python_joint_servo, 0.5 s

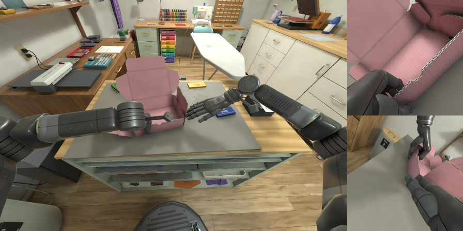R joints 75 61 -63 95 114 -72 -58, 484 -241 39, 1 9 -100, 9 99 9, 28, tips 56 104 74, 27 144 96, 4 151 104, -18 145 97, -40 123 86. L joints 91 28 -87 118 52 -91 85, 464 44 26, -9 2 -100, -100 3 9, 0, tips 22 -45 121, 23 -57 124, 4 -55 123, -12 -54 121, -27 -57 109. Torso joints 187. Base. Head -9 39. Camera 156 -14 468, 66 -12 -74, -16 -99 2
right.servo_j([1.301, 1.063, -1.095, 1.661, 1.985, -1.255, -1.013])
right.gripper.move(0.028)
right.move_thumb(0.056, 0.104, 0.074)
right.move_index(0.027, 0.144, 0.096)
right.move_middle(0.004, 0.151, 0.104)
right.move_ring(-0.018, 0.145, 0.097)
right.move_little(-0.040, 0.123, 0.086)
left.servo_j([1.588, 0.497, -1.512, 2.051, 0.903, -1.593, 1.489])
left.gripper.move(0.000)
left.move_thumb(0.022, -0.045, 0.121)
left.move_index(0.023, -0.057, 0.124)
left.move_middle(0.004, -0.055, 0.123)
left.move_ring(-0.012, -0.054, 0.121)
left.move_little(-0.027, -0.057, 0.109)
torso.move(0.187)
base.move(0.000, 0.000, 0.000)
head.move(-0.159, 0.677)

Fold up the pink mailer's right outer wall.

right.servo_j([1.278, 1.235, -1.035, 1.651, 2.022, -1.309, -1.040])
right.gripper.move(0.031)
right.move_middle(0.005, 0.156, 0.099)
left.servo_j([1.578, 0.493, -1.517, 2.048, 0.901, -1.584, 1.494])
left.move_thumb(0.019, -0.076, 0.101)
left.move_index(0.020, -0.037, 0.114)
left.move_middle(0.004, -0.051, 0.121)
left.move_ring(-0.011, -0.053, 0.121)
left.move_little(-0.027, -0.056, 0.109)
